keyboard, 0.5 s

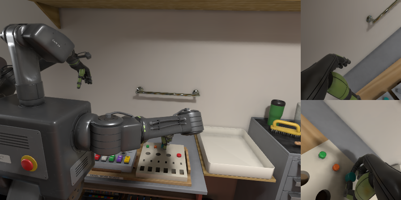R 100 632 995, 0 100 0, -7 0 100, 10, tips 18 29 106, 18 64 108, 7 44 64, -10 41 57, -21 40 52. L -365 254 1027, 0 100 0, -22 0 -98, 96, tips 15 12 123, 21 -106 124, 4 -106 125, -13 -107 122, -28 -104 102. Base. Camera 681, 1 31 95, 100 -3 0

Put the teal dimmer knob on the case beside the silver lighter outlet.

R> a62 r34 s16 x10 middle 0 1 -2 ring -1 2 -1 little 0 1 -1
